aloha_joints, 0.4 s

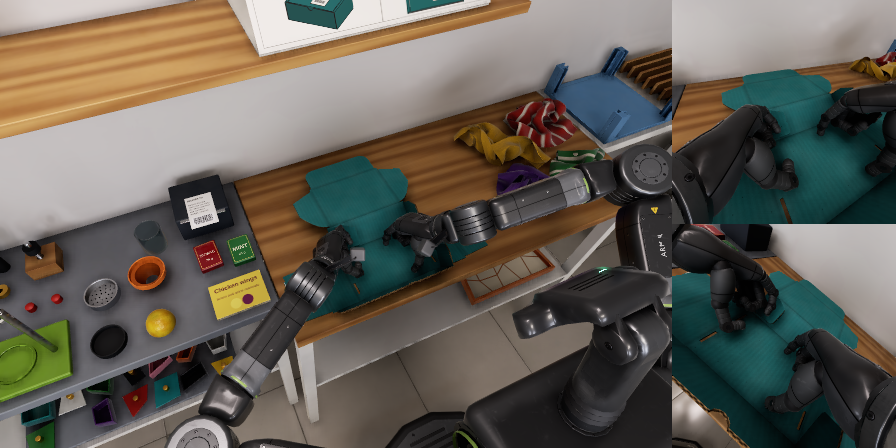R joints 131 24 -107 112 75 -57 84, 504 26 16, -4 17 -99, 96 28 1, 52, tips 15 0 124, 15 91 126, 6 44 72, -10 41 64, -21 40 58. L joints 107 62 -91 117 77 -37 68, 540 118 18, -1 -64 -77, -99 12 -9, 28, tips 16 -17 107, 16 -77 108, 6 -44 75, -10 -40 66, -22 -39 60. Torso joints 131. Base. Camera 96 376 833, 54 -25 -81, -40 -92 1
[1.868, 1.082, -1.580, 2.048, 1.343, -0.637, 1.190, 0.30, 0.016, -0.017, 0.107, 0.016, -0.077, 0.108, 0.006, -0.044, 0.075, -0.010, -0.040, 0.066, -0.022, -0.039, 0.060, 2.289, 0.426, -1.860, 1.962, 1.307, -0.999, 1.462, 0.55, 0.015, 0.000, 0.124, 0.015, 0.091, 0.126, 0.006, 0.044, 0.072, -0.010, 0.041, 0.064, -0.021, 0.040, 0.058, 0.131, 0.000, 0.000, 0.000]

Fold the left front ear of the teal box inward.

[1.934, 1.273, -1.534, 2.123, 1.467, -0.766, 1.070, 0.30, 0.016, -0.017, 0.107, 0.016, -0.077, 0.107, 0.006, -0.044, 0.075, -0.010, -0.041, 0.066, -0.021, -0.039, 0.060, 2.274, 0.425, -1.876, 1.974, 1.274, -0.993, 1.487, 0.53, 0.015, 0.002, 0.124, 0.015, 0.091, 0.126, 0.006, 0.044, 0.072, -0.010, 0.041, 0.064, -0.021, 0.040, 0.058, 0.131, 0.000, 0.000, 0.000]
